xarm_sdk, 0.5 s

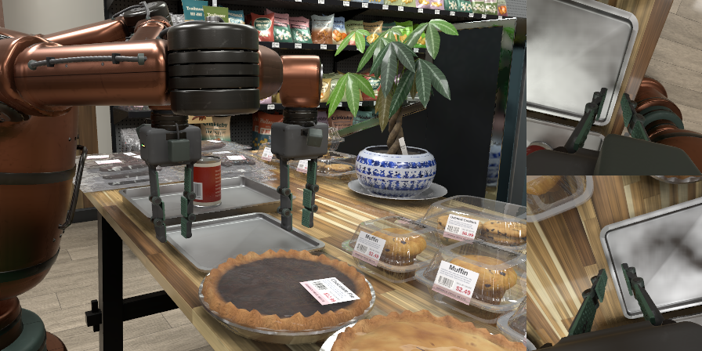R 583 -331 43, 0 1 -100, -100 0 0, 35. L 355 -271 42, 0 0 -100, -100 0 0, 34. Camera 79 -1080 319, 48 85 -21, 87 -49 1
right.set_servo_cartesian([583.0, -330.5, 43.4, 179.9, 0.4, -90.2])
right.set_gripper_position(217)
left.set_servo_cartesian([355.3, -270.9, 41.7, -179.8, 0.1, -89.9])
left.set_gripper_position(211)

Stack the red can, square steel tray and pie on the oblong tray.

right.set_servo_cartesian([582.8, -329.4, 27.0, 180.0, 0.3, -90.1])
left.set_servo_cartesian([355.9, -270.2, 25.5, -179.8, 0.1, -89.9])
